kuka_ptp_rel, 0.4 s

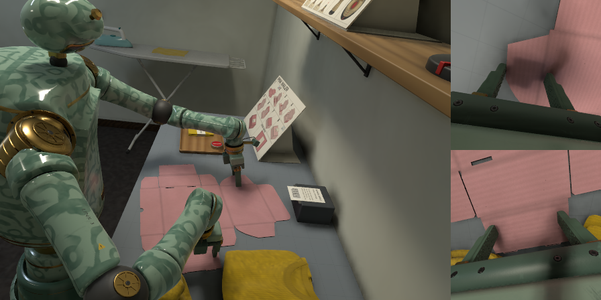R joints 62 58 -73 119 99 -90 -7, 405 -217 16, 0 21 -98, 100 1 0, 100. L joints 66 16 -57 68 80 -104 68, 616 129 15, 18 -5 -98, -9 -100 4, 65. Torso joints 284. Base. Camera 276 -805 695, 25 83 -49, 97 -23 11

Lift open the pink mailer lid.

R: GRIP(100.0)
L: PTP_REL {A1 -5.26, A2 4.68, A3 -0.76, A4 13.07, A5 -13.74, A6 7.53, A7 8.10}
L: GRIP(64.1)
